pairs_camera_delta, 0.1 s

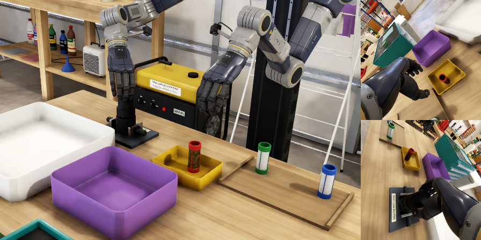R -168 -87 1371, -5 91 41, 31 41 -86, 54, tips 15 12 125, 21 81 126, 4 81 126, -13 81 121, -28 83 110. L 86 -38 1133, -5 91 41, 70 -26 67, 56, tips 15 -11 125, 21 -83 126, 3 -82 126, -13 -83 121, -27 -84 109. Base. Camera 1429, 5 -91 -41

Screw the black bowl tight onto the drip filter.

R: position x=+0 y=+0 z=-2 rotation rx=+0.7 ry=-23.2 rz=-10.8 grip=-1 thumb thumb_x=+0 thumb_y=+0 thumb_z=+0 index index_x=+0 index_y=+0 index_z=+0 middle middle_x=+0 middle_y=+0 middle_z=+0 ring ring_x=+0 ring_y=+0 ring_z=+0 little little_x=+0 little_y=+0 little_z=+0 | L: position x=+0 y=+0 z=+0 grip=+1 thumb thumb_x=+0 thumb_y=+0 thumb_z=+0 little little_x=+0 little_y=+0 little_z=+0
